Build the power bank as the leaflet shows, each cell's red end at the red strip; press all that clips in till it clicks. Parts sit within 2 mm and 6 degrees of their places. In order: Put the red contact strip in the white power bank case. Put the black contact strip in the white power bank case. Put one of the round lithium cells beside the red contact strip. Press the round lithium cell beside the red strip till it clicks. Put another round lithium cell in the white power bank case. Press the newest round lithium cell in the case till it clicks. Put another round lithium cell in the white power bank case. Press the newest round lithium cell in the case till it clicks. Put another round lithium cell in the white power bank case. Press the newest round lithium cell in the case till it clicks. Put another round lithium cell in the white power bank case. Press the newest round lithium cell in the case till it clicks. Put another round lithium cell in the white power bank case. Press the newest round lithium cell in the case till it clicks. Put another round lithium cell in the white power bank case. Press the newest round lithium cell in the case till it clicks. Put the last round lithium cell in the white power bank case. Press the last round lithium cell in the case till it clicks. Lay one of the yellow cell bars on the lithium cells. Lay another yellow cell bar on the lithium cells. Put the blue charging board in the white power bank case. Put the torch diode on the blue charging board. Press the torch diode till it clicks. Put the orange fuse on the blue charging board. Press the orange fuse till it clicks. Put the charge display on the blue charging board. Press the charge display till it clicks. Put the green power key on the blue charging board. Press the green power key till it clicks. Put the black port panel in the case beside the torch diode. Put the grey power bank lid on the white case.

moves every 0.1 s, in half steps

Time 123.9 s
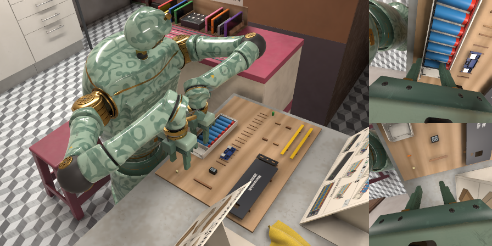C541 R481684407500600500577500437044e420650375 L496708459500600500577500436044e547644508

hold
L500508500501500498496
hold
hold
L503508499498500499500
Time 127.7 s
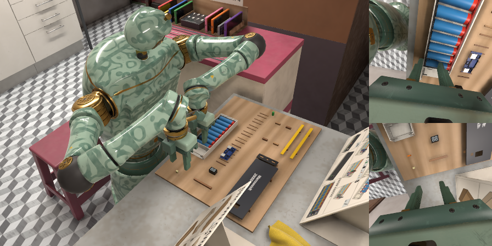C541 R481684407500600500577500437044e420650375 L496707458500600500578501437036e547643507

L499480502
L497484501
L498494499500500500500
L500498500
hold
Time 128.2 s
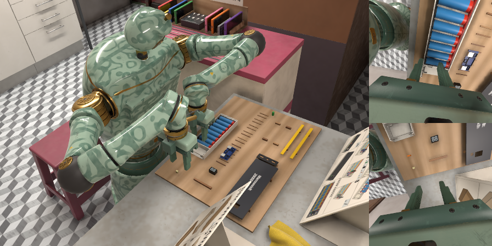C541 R481684407500600500577500437044e420650375 L496705458500600500578500437036e546641508

hold
hold
L500500500500500500508
hold
hold
hold
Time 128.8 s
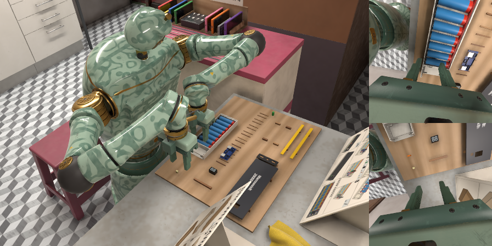C541 R481684407500600500577500437044e420650375 L496705458500600500578500437044e546641508

L508504494
L522512484500498500500
L523516482
L511518491
L503518499e505524497
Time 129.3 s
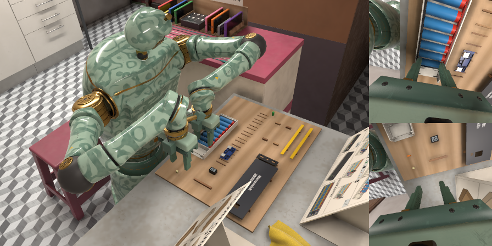C541 R481684407500600500577500437044e420650375 L500708455500600500578500438044e547644508

L500520500e505524497
L500522500
L500522500500500500500
L500516500
L500502500
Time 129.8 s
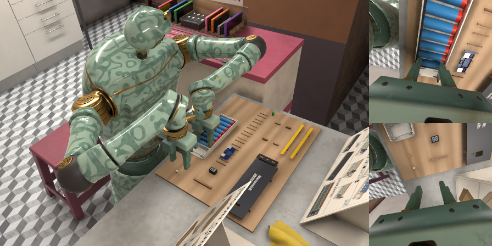C541 R481684408500600500577500437044e420650375 L500708455499600500578500438043e548646508

L500490500
L500478500
L497476501
hold
hold
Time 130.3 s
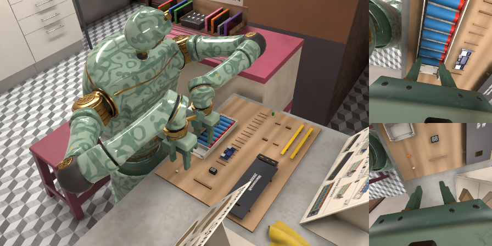C541 R481684407500600500577500437044e420650375 L500705455500600500578500438044e547643508

hold
hold
L512490502500500500480
L531484501
L565488500
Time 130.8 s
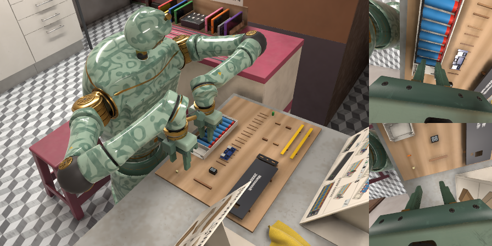C541 R481684407500600500577500437044e420650375 L503703455500600500578500438024e548642510

L599496500
L618498500
L624498500
L626498500
L628498501
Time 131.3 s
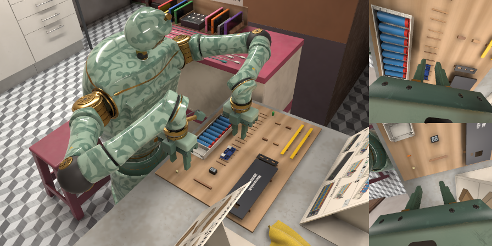C541 R481684407500600500577500437044e420650375 L534703455499600500578501438024e555648524

L628498499499498497500
L626498498
L626498498499500497500
L626498498
L622498499
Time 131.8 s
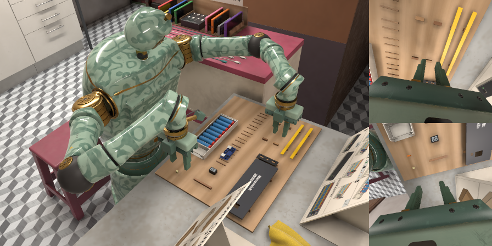C541 R481684407500600500577500437044e420650375 L570703455499600500579501438024e557653525

L609500499
L576510499
L540516498
L518510497
hold
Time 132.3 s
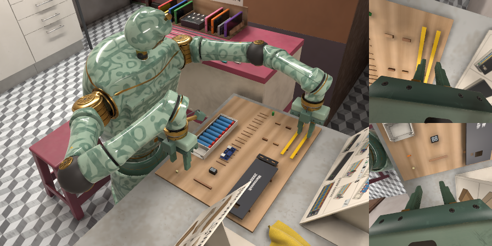C541 R481684407500600500577500437044e420650375 L588705455499600500579501438024e555657518

hold
hold
hold
hold
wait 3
L500502500
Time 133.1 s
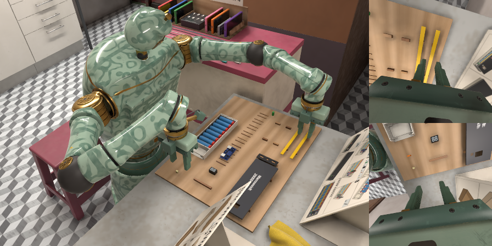C541 R481684407500600500577500437044e420650375 L588705455500600500579500438024e555657518

L500510500
L500522500
L500528500
L500524500
L500512500
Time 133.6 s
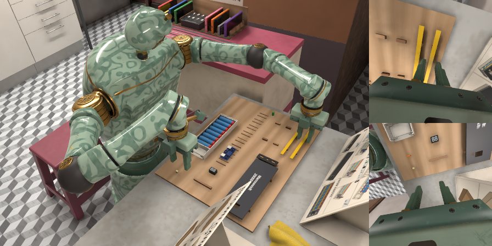C541 R481684407500600500577500437044e420650375 L589711455500600500579500438024e555660518

L497504501
L497500501
hold
hold
L500500500500498500500
L499502502
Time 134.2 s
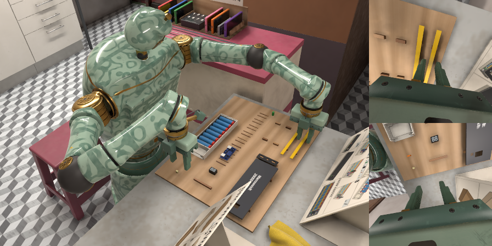C541 R481684407500600500577500437044e420650375 L589712455500600500579500439024e555660518

L499500502
hold
hold
hold
L500500500501500498476
hold
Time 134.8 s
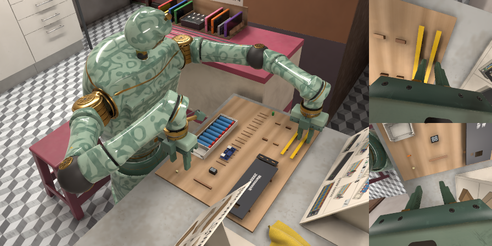C541 R481684407500600500577500437044e420650375 L589712455500600500579500439009e555661518

L497498501
hold
hold
hold
hold
L499484502
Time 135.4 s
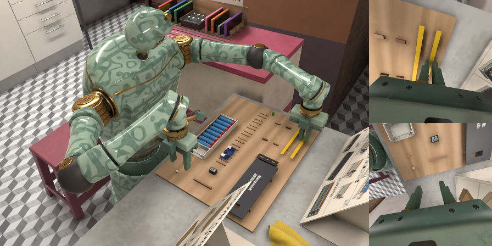C541 R481684407500600500577500437044e420650375 L589712455501600500579500439009e555661518

L495468503
L473460506
L448460511
L421476517
L397492522
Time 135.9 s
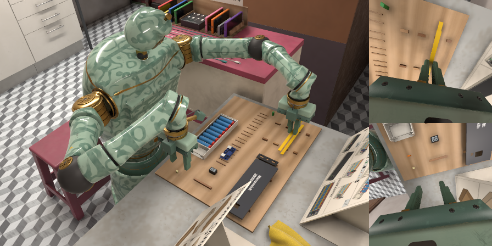C541 R481684407500600501577501437044e420650375 L575703458502600500579498439009e557655525

L383500524
L381500525
L380500527
L380502527
L381502525501502504500
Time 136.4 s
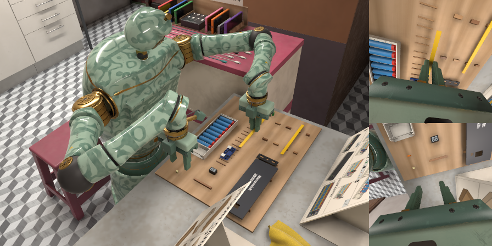C541 R481684407500600501577501437044e420650375 L543704464502600499579498439009e558651534

L381500525
L387500525
L398502522502500501500
L428508515
L460512508
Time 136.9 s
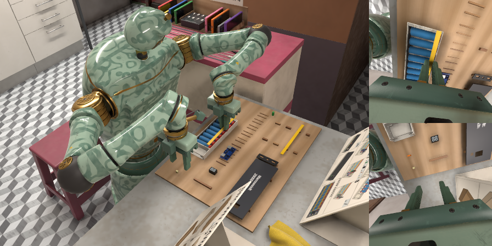C541 R481684407500600501577500437044e420650375 L518705469501600500579499438009e557646529

L484510503
hold
hold
hold
L497506503497502501500
L497510503497502503500
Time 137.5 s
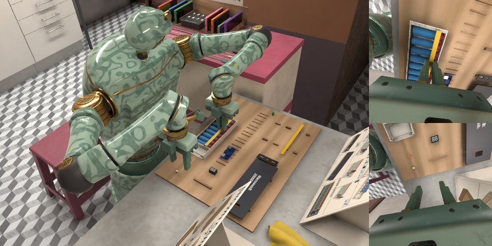C541 R481684407500600500577500437044e420650375 L517706469500600499578499438009e557647529

L497508503
L499506502
L499502502
L499500504
hold
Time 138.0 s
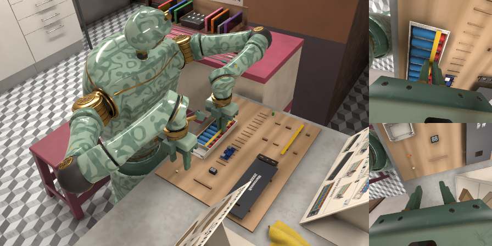C541 R481684407500600500577500437044e420650375 L517708470499600499578500438009e557649530

L500502500
L500502500503500499500
hold
hold
L500498500
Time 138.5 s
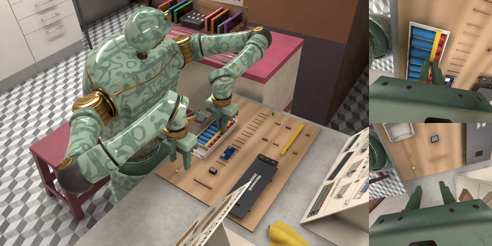C541 R481684407500600500577500437044e420650375 L517708470500600500578500438009e557649529

L499496502503498499500
L499498502
L500502500
L500504500
hold
